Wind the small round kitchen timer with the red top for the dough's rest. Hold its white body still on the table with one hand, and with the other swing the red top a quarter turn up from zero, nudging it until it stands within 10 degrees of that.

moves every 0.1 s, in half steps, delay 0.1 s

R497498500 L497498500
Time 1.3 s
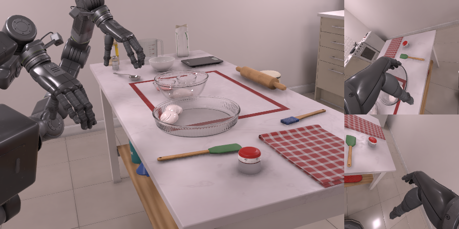C521 R436576457500600500589500455096t515488623i521606624m504606625r487607622l472604602e374553404 L456565545500600500411500545096t515512623i521394624m504394625r487393622l472396602e403567607

R494490500e508500500 L494490500
R490470501499500499500e517494500 L490472501499500499500e489474506
R489452503e517482503 L489452503e483452508
R491444503500500497500e513472504 L489444503500500497500e482438507
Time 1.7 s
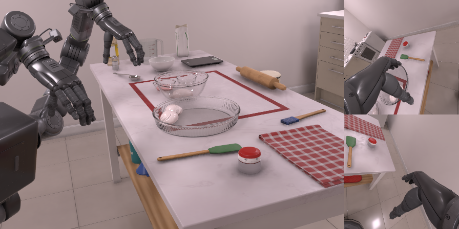C521 R435571457501600499589499455096t515488623i521606624m504606625r487607622l472604602e376551404 L455560545500600499411501545096t515512623i521394624m504394625r487393622l472396602e401562608

R497450500e510472504 L497448500e486436506
R504464496e508476503 L504462496e491442506
R507482493500500503500e511488500 L510480493500500503500e497460503
R506498494e511502500 L507496493e501482501
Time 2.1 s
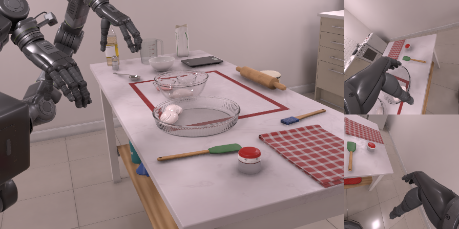C521 R435563457501600500589499455096t515488623i521606624m504606625r487607622l472604602e377547405 L455552545501600500411501545096t515512623i521394624m504394625r487393622l472396602e399552609

R503504497501500501500 Le504500499
hold
R496494499
hold
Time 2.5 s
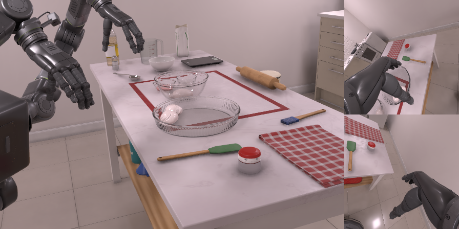C521 R436564457500600500589500455096t515488623i521606624m504606625r487607622l472604602e379547404 L456553544500600500411500545096t515512623i521394624m504394625r487393622l472396602e399550609

Ri501507497l500497502
Ri502505498l499489505
Ri502505498l497489506
Ri502505498l497488505
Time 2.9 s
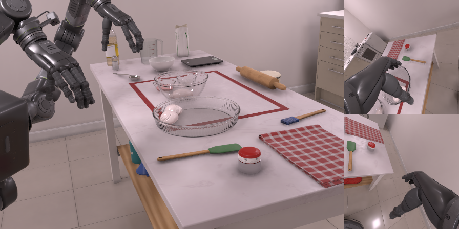C521 R436564457500600500589500455096t515488623i523609623m504606625r487607622l471595607e378547404 L456553544500600499411500545096t515512623i521394624m504394625r487393622l472396602e399550609

Ri501505498l498488504
Ri501505497l498488503
Ri501505497l499488503
Ri501505497l499488502
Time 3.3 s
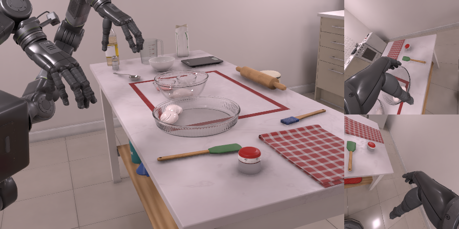C521 R436564457500600500589500455096t515488623i524613621m504606625r487607622l467581611e378547404 L456553544500600499411500545096t515512623i521394624m504394625r487393622l472396602e399550609

Rl501488501
Rl502488500
Ri500505497l504489500
Ri500505497l504489499
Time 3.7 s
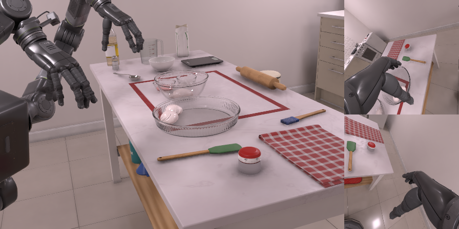C521 R436564457500600500589500455096t515488623i524614621m504606625r487607622l469568612e378547404 L456553544500600499411500545096t515512623i521394624m504394625r487393622l472396602e399550609

Rl504490498
Ri500505497l504490498
Rl504490497
Ri501505497l504490496
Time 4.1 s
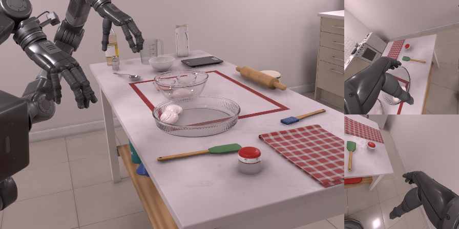C521 R436564457500600500589500455096t515488623i524615620m504606625r487607622l474553610e378547404 L456553544500600499411500545096t515512623i521394624m504394625r487393622l472396602e399550609

R494496497i501505497l504490496
Ri501505497l504492496
Ri500505497l503494496
Ri500505497
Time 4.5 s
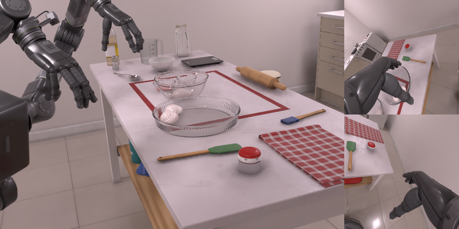C521 R435563457500600500589500455096t515488623i524617619m504606625r487607622l479543605e378547404 L456553545500600499411500545096t515512623i521394624m504394625r487393622l472396602e399550609

Ri500505497l501497498
Ri501505497l501497497
Ri501505497
Ri501505497 Li501500500r500507501l500501500
Ri500505497l501499498 Li502500500m501500500r500533498l502518507
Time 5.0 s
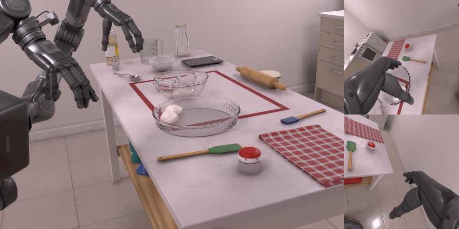C521 R436563457500600500589500455096t515488623i525620617m504606625r487607622l481538601e378547404 L456553545500600499411500545096t515512623i521394624m504394625r487393622l472396602e399550609

Ri500505497l501498497 Lm502500500r502562474l505549500
Ri500505497 Li502500500r502556453l507563475
Ri500505497l501499497 Lr503532451l505546452
Ri500505496l500498497 Ll503518460
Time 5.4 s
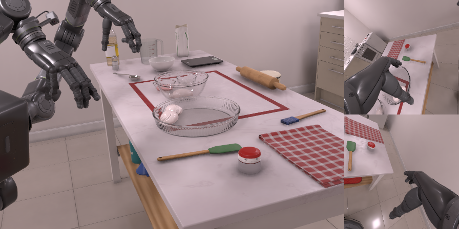C521 R436563457500600500589500455096t515488623i525626614m504606625r487607622l482536598e378547404 L456553545500600499411500545096t515512623i523395624m506394625r490458588l477455593e399550609

Ri501505496 Lr500501490l501500479
Ri501504496l500498497 Ll501499496
R501500501i501505495l501499497 L499496499496502499500t500495501i500508501m500505500r500499496l500499497
R510502504503502497500i500506495l501499497e493490504 L500496494483504500500t500490501m500511500
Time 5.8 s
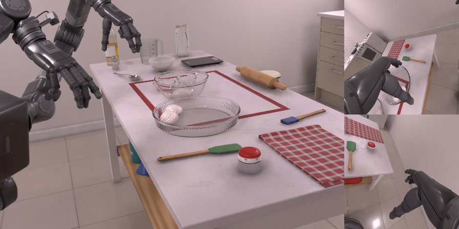C521 R436563457500600500589500455096t515488623i526631609m504606625r487607622l482534594e378547404 L456553545500600499411500545096t515512623i524395624m506394625r490460570l479462562e399550609

R523506506506502494500i501508492l501499497e489484506 L504496490470506501500t500492501i500507501m500512500
R530506507509502492500i501507493l500499497e486482506 L507498484459510501500t500494500i500505500m500505500
R534508509511504492500l500499497e494492506 L510498482452512503500t500497500i500501500
R538508510513504490500l500499497 L514498477445512504500t500488501i500506500m500504500r500500498l501500498
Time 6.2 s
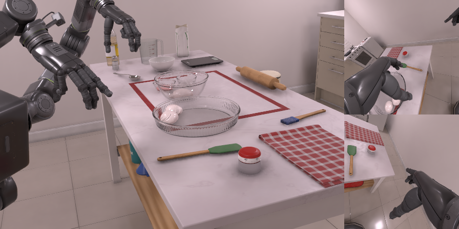C521 R441565458504600504589499454096t515488623i526638603m504606625r487607622l483533590e376545405 L457553541499597477413511549082t515502624i524405626m506405625r490459566l478461560e402557613

R541510510513504490500i500504496l500499497 L517498475441510505500t500498500i500499500m500501500r501500500l501500500
R542508509511504489500l500499497 L519498470439512507500t500491501i500505501m500505500r500500499l501500499
R542508509511504489500i500504495l500499497 L519500470441512508500t500504500i500499500m501500500r500500501l500500501
R541508510511504489500i500504495l501500497 L521500468442510510500
